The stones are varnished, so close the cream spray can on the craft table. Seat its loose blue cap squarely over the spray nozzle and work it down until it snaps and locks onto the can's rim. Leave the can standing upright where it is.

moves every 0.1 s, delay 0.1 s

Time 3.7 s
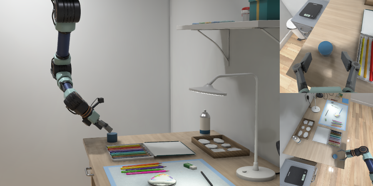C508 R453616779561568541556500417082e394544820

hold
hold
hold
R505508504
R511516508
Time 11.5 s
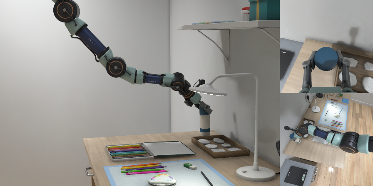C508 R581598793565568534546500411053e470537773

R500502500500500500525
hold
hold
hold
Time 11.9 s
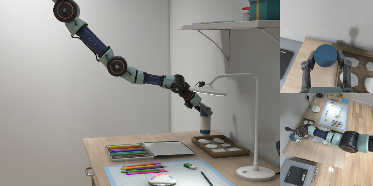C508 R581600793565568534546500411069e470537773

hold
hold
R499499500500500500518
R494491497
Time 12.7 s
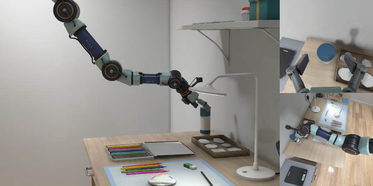C508 R575590790565568533546500411096e459545772

R476464487
R480471490
R487480493
R494490497
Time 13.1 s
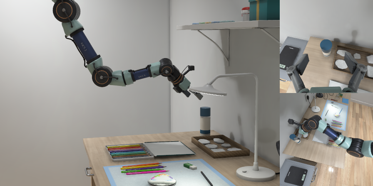C508 R565576785565568533545500411096e451550770

hold
hold
R500500500
hold
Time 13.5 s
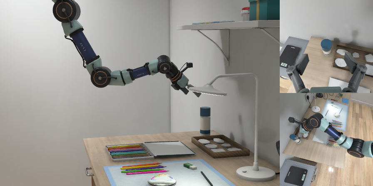C508 R564575784565568534546500411096e451550770

hold
hold
hold
hold
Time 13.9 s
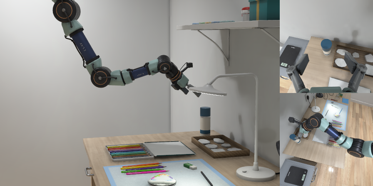C508 R564575784565568534546500411096e451550770

hold
hold
hold
hold
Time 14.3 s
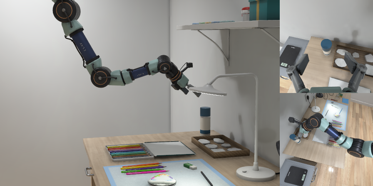C508 R564575784565568534546500411096e451550770

done
